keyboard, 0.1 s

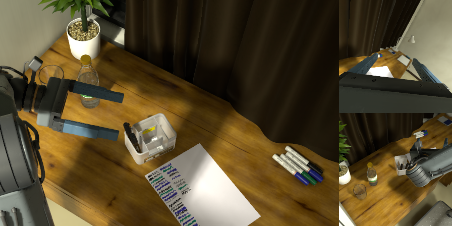R -65 959 645, 98 19 -9, -2 -31 -95, 128. Camera 1362, 5 82 56, 100 -6 0

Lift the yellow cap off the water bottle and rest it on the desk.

> a4 f5 w8 q1 j1 x40
